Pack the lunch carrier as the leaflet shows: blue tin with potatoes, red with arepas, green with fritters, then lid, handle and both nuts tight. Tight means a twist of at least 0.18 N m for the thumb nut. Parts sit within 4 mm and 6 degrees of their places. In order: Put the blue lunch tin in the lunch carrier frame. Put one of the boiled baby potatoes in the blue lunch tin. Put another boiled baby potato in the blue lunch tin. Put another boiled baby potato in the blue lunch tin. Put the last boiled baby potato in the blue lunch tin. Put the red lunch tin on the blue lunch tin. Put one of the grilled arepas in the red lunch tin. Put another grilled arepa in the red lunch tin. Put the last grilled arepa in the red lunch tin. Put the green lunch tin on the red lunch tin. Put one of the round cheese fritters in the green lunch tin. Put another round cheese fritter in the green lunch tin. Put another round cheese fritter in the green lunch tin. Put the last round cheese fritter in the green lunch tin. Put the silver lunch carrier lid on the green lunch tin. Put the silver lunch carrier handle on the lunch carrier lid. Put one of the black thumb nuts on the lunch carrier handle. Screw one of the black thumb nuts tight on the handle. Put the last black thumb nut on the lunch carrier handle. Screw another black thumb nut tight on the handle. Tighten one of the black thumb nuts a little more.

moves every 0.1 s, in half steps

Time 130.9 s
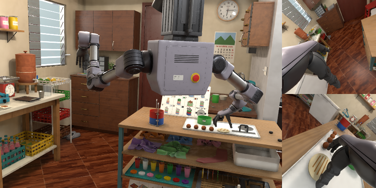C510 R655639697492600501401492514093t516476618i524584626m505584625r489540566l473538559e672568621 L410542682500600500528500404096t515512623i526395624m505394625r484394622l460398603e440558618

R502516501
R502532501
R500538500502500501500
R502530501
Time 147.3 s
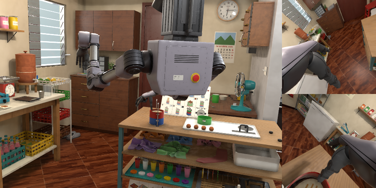C510 R513617726479598500402479496096t515487623i526605624m505606625r489540566l473538559e570575654 L410542682500600500528500404096t515512623i526395624m505394625r484394622l460398603e440558618

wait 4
R514504500499500494500
R528506502499500487500
R537508503500500483500
R538510502501500481500
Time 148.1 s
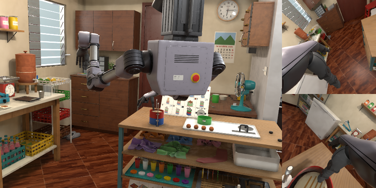C510 R518618726486599499401486496096t515487623i526605624m505606625r489540566l473538559e570575654 L410542682500600500528500404096t515512623i526395624m505394625r484394622l460398603e440558618

R533516501501500484500
R522520500501500488500
R511520502
R502518501
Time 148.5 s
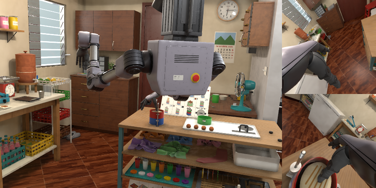C510 R524622726495600500400495496096t515487623i526605624m505606625r489540566l473538559e571576654 L410542682500600500528500404096t515512623i526395624m505394625r484394622l460398603e440558618

R500512500
R501506498
R506504499
R510504500t500501501
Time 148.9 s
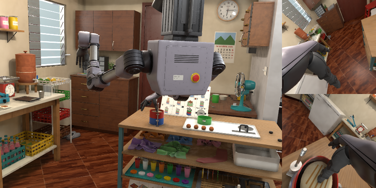C510 R524623726495600500400495496096t515487623i526605624m505606625r489540566l473538559e571576653 L410542682500600500528500404096t515512623i526395624m505394625r484394622l460398603e440558618

R513504499
R513504499
R510504500
R506504499
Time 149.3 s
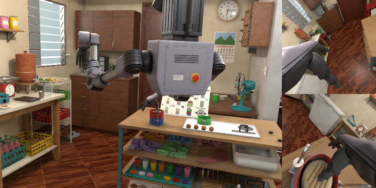C510 R526623727495600500400495496096t515489623i526605624m505606625r489540566l473538559e572576653 L410542682500600500528500404096t515512623i526395624m505394625r484394622l460398603e440558618

Rt500498500
hold
hold
Rt500498499
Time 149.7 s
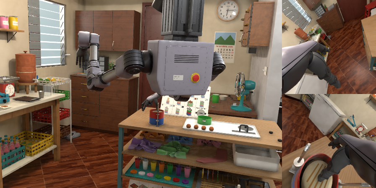C510 R526623727495600500400495496096t515489623i526605624m505606625r489540566l473538559e572576653 L410542682500600500528500404096t515512623i526395624m505394625r484394622l460398603e440558618

hold
R504504498
R507504497
R506504499
